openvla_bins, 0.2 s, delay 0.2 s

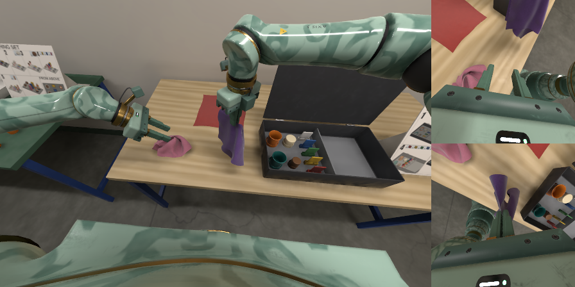R 60 -72 452, 0 57 82, 80 -50 34, 2. L -171 -36 496, 68 32 66, 23 76 -61, 40. Base. Head 5 55. Camera 606, 0 -57 -82

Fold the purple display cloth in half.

131 124 122 129 114 108 12 136 131 130 131 151 124 92 128 128 128 128 128
